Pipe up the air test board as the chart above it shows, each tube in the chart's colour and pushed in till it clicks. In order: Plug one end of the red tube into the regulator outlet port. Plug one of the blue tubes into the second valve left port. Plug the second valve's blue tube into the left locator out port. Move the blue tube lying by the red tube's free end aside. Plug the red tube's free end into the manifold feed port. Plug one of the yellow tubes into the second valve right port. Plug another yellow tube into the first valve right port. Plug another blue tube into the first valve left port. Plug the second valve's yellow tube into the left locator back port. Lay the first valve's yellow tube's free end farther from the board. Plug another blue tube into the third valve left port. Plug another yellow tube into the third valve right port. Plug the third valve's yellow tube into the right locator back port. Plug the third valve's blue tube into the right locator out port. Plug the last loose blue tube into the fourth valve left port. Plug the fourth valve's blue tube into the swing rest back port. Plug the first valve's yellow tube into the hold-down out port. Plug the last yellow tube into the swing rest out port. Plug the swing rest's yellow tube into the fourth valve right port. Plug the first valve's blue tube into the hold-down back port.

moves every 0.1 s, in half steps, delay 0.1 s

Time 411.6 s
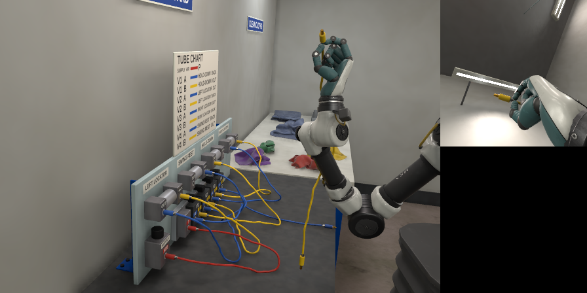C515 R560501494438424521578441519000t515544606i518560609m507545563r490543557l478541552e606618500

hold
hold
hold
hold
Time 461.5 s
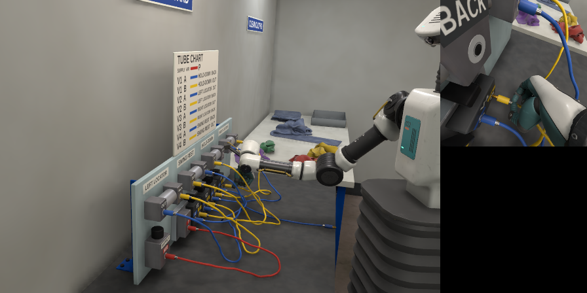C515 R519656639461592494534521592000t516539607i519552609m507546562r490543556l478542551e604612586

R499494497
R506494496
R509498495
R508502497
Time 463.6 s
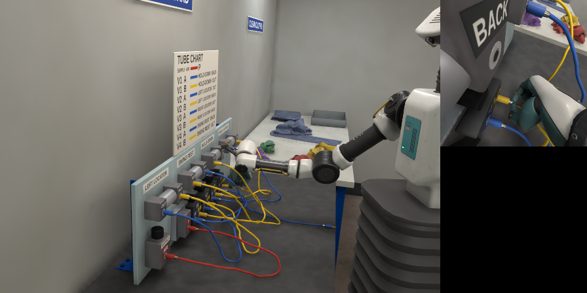C515 R516656640462592494534521592000t516539607i519553609m507546562r490543556l478542551e598609585

R478496501
R477498503
hold
R486496502
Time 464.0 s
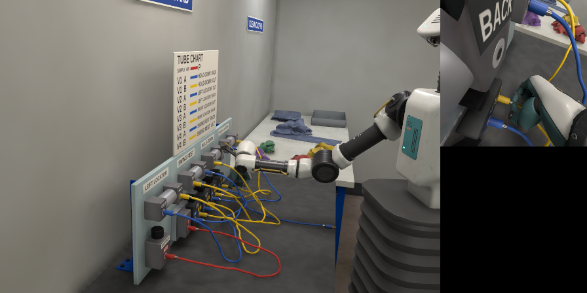C515 R516657640462592494534520592000t516539607i519553608m507546562r490543556l478542551e598609585

R496492498i506476480
R504492495
R508492493
R508492493
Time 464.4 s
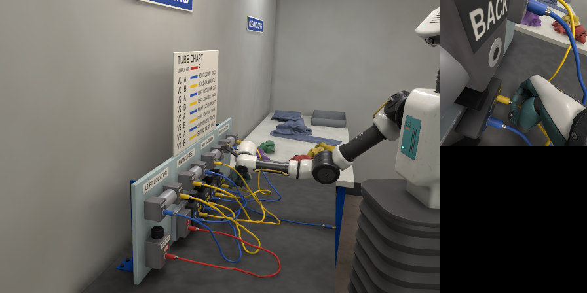C515 R516656640461592494534521592000t516539607i519552608m507546562r490543556l478542551e601611586

hold
hold
hold
hold
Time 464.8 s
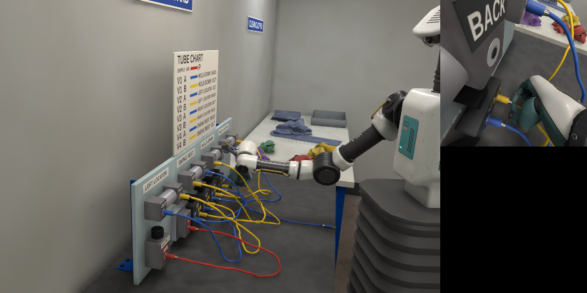C515 R516656640461592494534521592000t516539607i519552609m507546562r490543556l478542551e601611586

Rt505523483i505479482m500499502
R503496499t503511493i502491491m500499505r500498504l501498502
Rt502497499i500506498m500497508r500497508l500499505
Rt501491500i498512499m499500506r500498506l500498505
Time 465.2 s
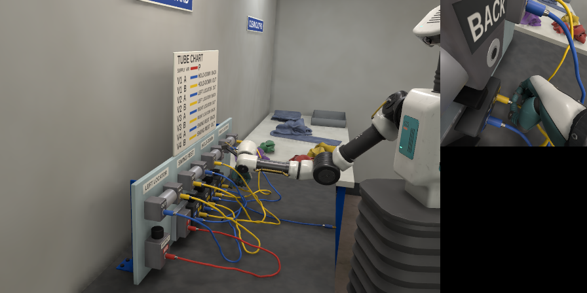C515 R516656640461592494534521592000t517537606i520556607m507543568r490540562l478540554e601611586

Rt501489500i497512499m499500506
R503494499m500500505r500500502l500500502
Rt500498500i500502500r500500502l501500502
R501490498m500500502r500500502
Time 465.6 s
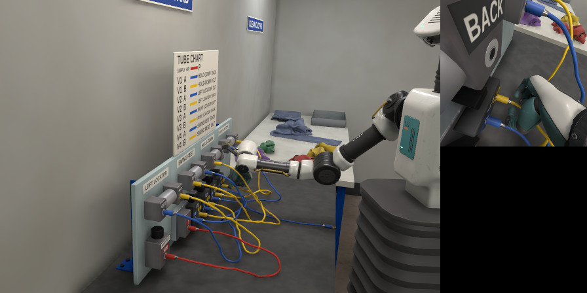C515 R517656640461592494534521592011t518529606i518566607m507543574r490540564l479539558e601611586

R505482498r500500502l500500502
R512470499l500500502
R522446499499498497500
R530418496497494497500
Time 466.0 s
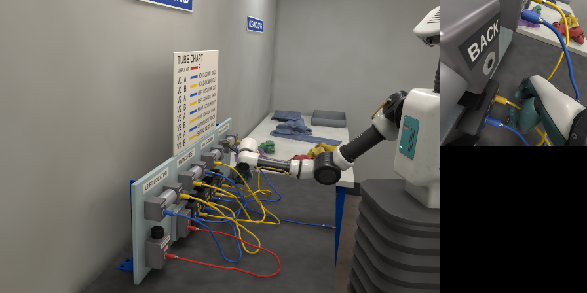C515 R518651640462592493534521592010t518529606i518565607m506543574r490540566l478539560e603611588

R539396487496478494500
R547394478493462490500
R547420473491448485500
R539448472490440482500
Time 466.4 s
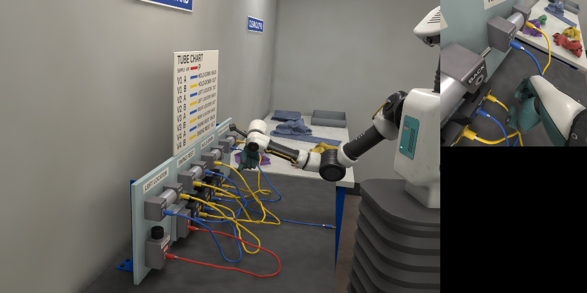C515 R527632637469594483514522596010t518529606i518565607m506543574r490540566l479539560e611610598

R531474470490434482500
R528486473490434484500
R528490473491436487500
R532488473491436487500
